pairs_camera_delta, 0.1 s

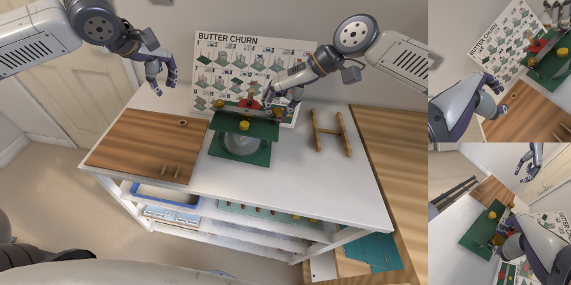R 179 -88 529, 1 64 77, -98 -15 14, 21, tips 15 28 124, 25 64 125, 7 65 125, -10 40 59, -21 39 54. L -135 -152 515, 0 64 77, -51 67 -55, 30, tips 15 -24 124, 24 -69 125, 6 -70 126, -10 -40 66, -21 -39 59. Base. Head 12 51. Camera 533, 0 -64 -77

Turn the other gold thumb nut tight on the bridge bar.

R: position x=+0 y=-1 z=+0 rotation rx=+0.5 ry=+15.8 rz=+20.0 grip=-15 thumb thumb_x=+3 thumb_y=+16 thumb_z=-5 index index_x=-2 index_y=-8 index_z=-3 middle middle_x=+0 middle_y=-7 middle_z=-3 ring ring_x=+0 ring_y=+1 ring_z=-1 little little_x=+0 little_y=+1 little_z=-2 | L: position x=+0 y=+1 z=+1 grip=+1 thumb thumb_x=+0 thumb_y=+0 thumb_z=+0 index index_x=+0 index_y=+0 index_z=+0 middle middle_x=+0 middle_y=+0 middle_z=+0 ring ring_x=+0 ring_y=+0 ring_z=-1 little little_x=+0 little_y=+0 little_z=+0 | base forward=+0 left=+0 turn_left=+0.0
